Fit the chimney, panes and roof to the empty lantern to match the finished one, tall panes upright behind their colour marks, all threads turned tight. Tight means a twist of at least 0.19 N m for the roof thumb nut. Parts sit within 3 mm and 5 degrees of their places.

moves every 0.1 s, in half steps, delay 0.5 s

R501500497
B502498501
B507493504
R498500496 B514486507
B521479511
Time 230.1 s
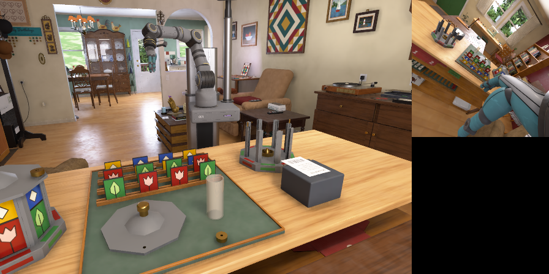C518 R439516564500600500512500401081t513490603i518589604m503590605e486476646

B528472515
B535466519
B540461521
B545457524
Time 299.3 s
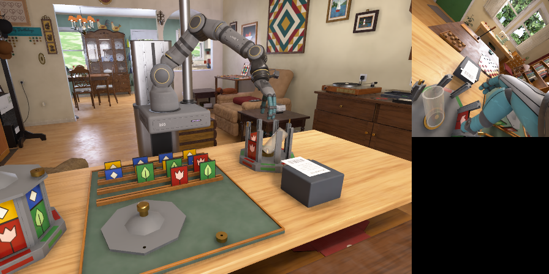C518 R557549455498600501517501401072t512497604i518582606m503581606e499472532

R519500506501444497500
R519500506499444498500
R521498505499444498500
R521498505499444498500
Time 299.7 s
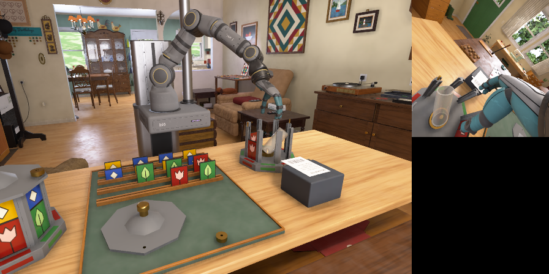C518 R560549457498600500545501411072t512497604i518582606m503581606e495468527

R521498505501444497500
R521498505501444497500
R519498506502446499500
R519498506499448498500
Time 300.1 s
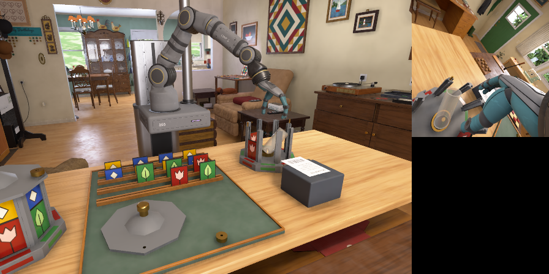C518 R563550458499600500569501428072t512497604i518582606m503581606e490466520

R516500505499454498500
R513504504499460498500
R510510502502470499500
R507514501502478499500
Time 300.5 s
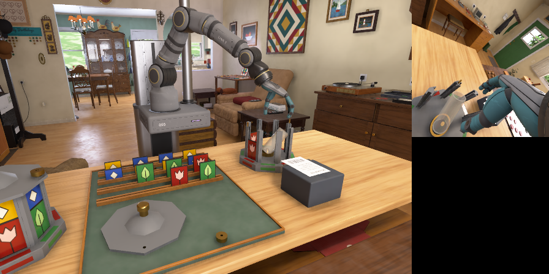C518 R567550459499600500587501451072t512497604i518582606m503581606e486467511

R503520501
R500522500
R498518501
hold
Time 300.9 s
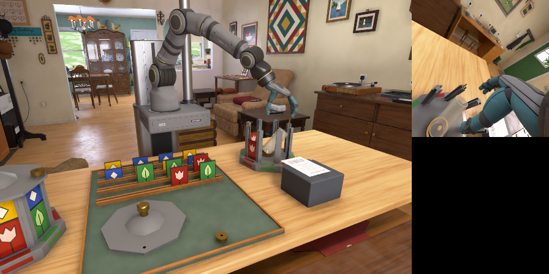C518 R569550460500600499596500474072t512497604i518582606m503581606e483469503

hold
hold
R499500498
hold
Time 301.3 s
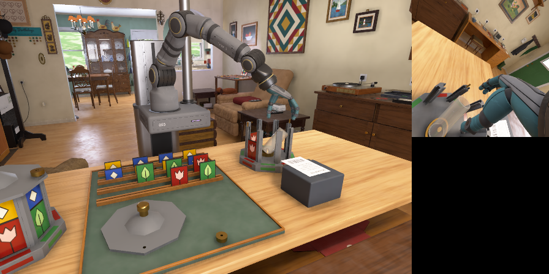C518 R570553460500600500598500481072t512497604i518582606m503581606e483472499

R499500498
R500506500
R503516501
R504530503
R504540500
R503546501
R502546499
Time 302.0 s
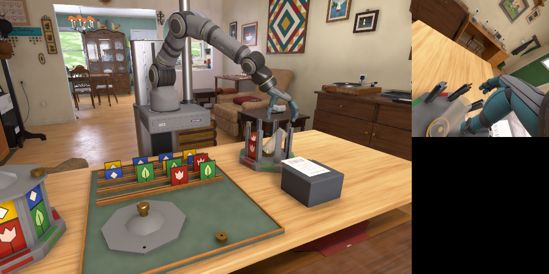C518 R570554460500600500598500481072t512497604i518582606m503581606e483472498

R500546500
R497546499t500504500i500499499m500498499
R497544499t500506500i500494499m500496499
R496538500t500506500i500491500m500495500
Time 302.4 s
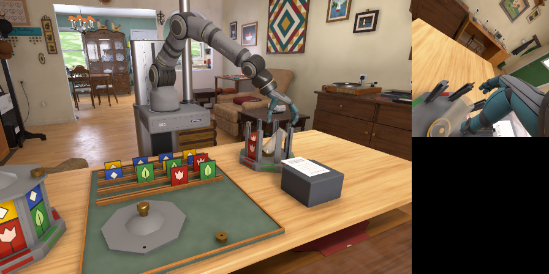C518 R571558460500600500598500481072t512497604i518582606m503581606e485474497

R491524500t500506500i500495500m500495500
R487510502t500502500i500499500m500499500
R483500502t500508500i500496500m500497500
R481494503t500501500i500498500
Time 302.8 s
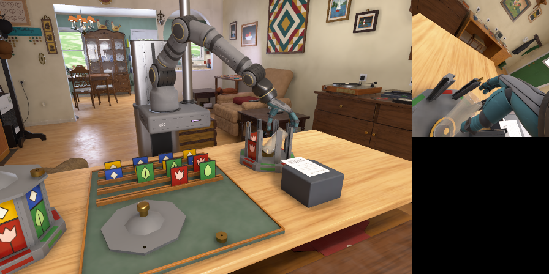C518 R571565461500600500598500481070t512498604i518581606m503581605e486477495

R479492504t500506500i500496500
R479490502t500498500i500501500m500498500
R479492504i500501500m500499500
R479494502t500502500i500497500m500497500
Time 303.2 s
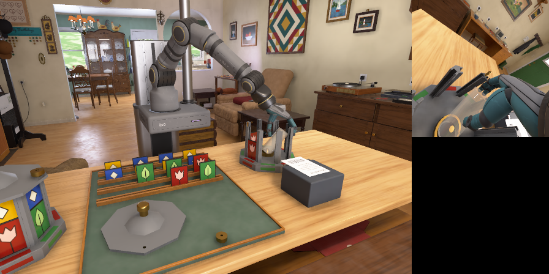C518 R570570461500600500598500481058t513505604i518574605m503576605e486479493

R479494502t500505500i500495500m500495500
R480496501i499500500m500495500
Rt500505500i500502500m500495500
Rt500504500i500503500m500495500
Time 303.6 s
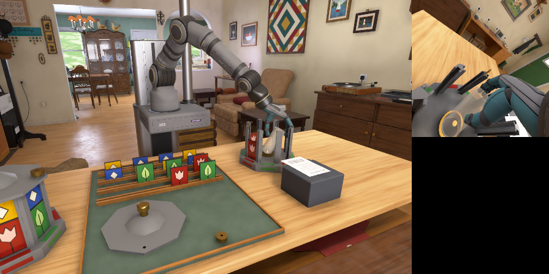C518 R568569461500600500598500481051t513509604i518572605m503573605e484477493

Rt500504500m500495500
Rt500504500m500498500
Ri500497500
Rt501511498i500492500m500497499
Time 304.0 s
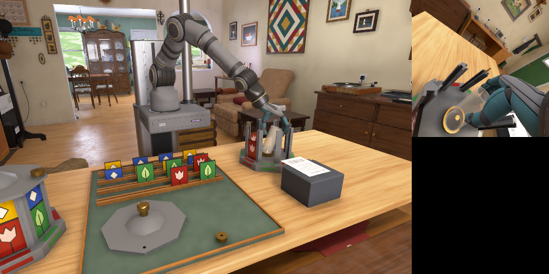C518 R565568462500600500598500481046t513511604i518570605m503569605e482476493

Rt501518496i500487499m500493498
Rt501518496i500488499m500492498
Rt501518496i500487498m500489498
Rt501519495
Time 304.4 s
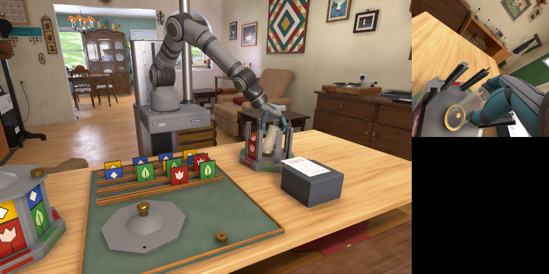C518 R564568462500600500598500481042t513514605i518572605m503566605e481475493

hold
Rt501520495m501492498
R498498501499500498500
R497498499
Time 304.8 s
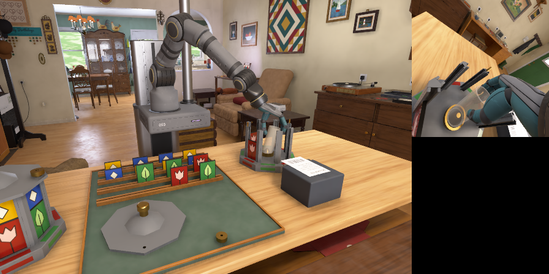C518 R564568462500600500598500481036t513518604i518567605m503565605e481475493

R496498500500500496500
R493498499501500493500
R493498499500500491500
R493498499500500491500
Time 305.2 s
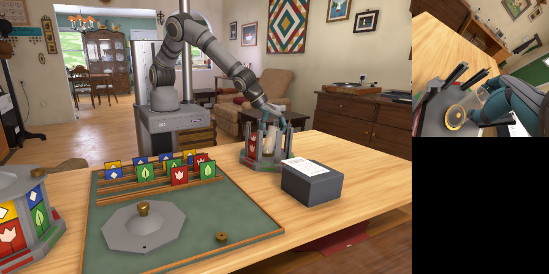C518 R564568462500600500598500481035t513517604i518566605m503564605e481475493

R493498499500500491500
R493500499502500490500
R493500499502500490500
R493502499503500492500
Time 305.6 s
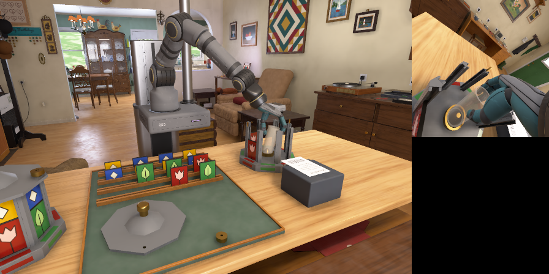C518 R563568462501600500598499481035t513517604i518566605m503564605e480475493

R493500499501500493500
R495500498501500493500
R493502499501500493500
R495502498501500493500
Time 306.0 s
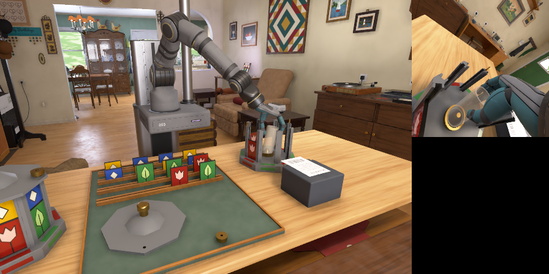C518 R563568462506600500598494481035t513517604i518566605m503564605e477476490

R495502498501500493500
hold
hold
hold
